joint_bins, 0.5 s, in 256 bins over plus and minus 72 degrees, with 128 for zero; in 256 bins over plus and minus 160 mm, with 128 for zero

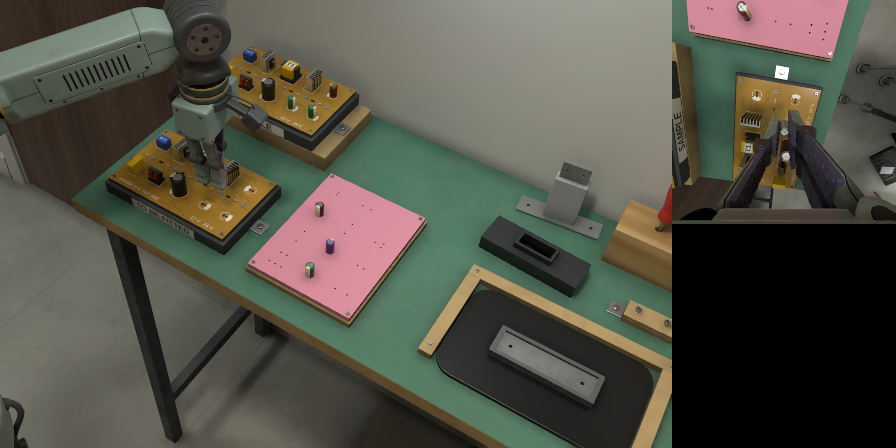R joints -74 105 79 94 74 99 45, 697 217 958, 1 0 -100, -93 -37 -1, 10. Torso joints 618. Camera 250 -435 1728, 49 45 -75, 71 -71 4

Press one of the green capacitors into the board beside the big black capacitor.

122 123 130 136 133 124 140 0 128
